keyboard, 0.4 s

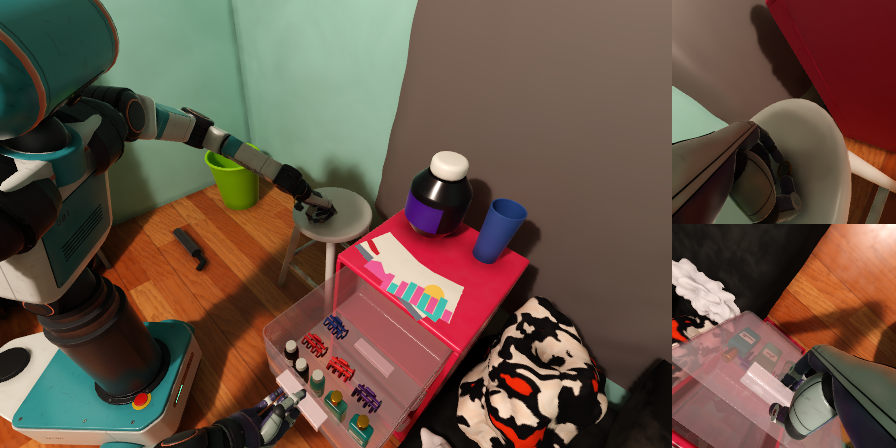R -34 659 229, 71 -1 70, 1 100 0, 9, tips 15 33 122, 20 59 122, 4 54 123, -13 57 120, -28 62 108. L -12 759 846, 2 100 1, -93 2 -36, 6, tips 17 -30 103, 18 -64 104, 6 -36 87, -8 -31 78, -18 -32 70. Camera 904, 3 67 74, 100 -5 0

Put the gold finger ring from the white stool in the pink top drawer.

R> x9 ring -1 2 0 little 0 2 1 L> r5 s1 x6 thumb 1 -4 -1 index 1 4 -2 middle 0 3 -5 ring 0 2 -7 little 2 1 -6
